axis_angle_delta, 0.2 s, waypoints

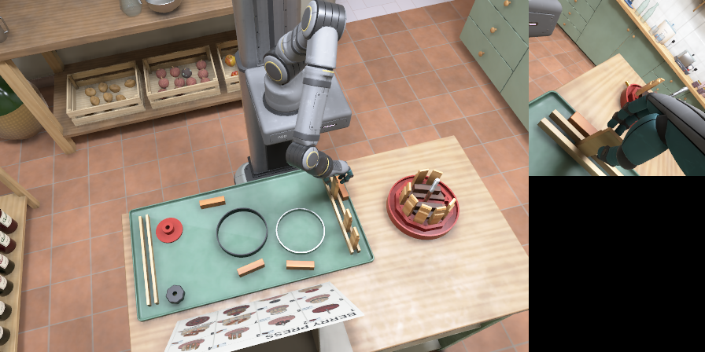R 391 56 102, 0 0 -100, -1 100 0, 25, tips 12 20 105, 20 58 106, 5 58 105. Base. Camera 942 -228 1128, -51 8 -85, 24 97 -5

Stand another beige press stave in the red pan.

gripper: 1.0; thumb: 0.1 1.1 0.0; index: -0.1 -0.5 0.0; middle: -0.2 -0.7 0.0
base: 0.0 -0.1 0.0
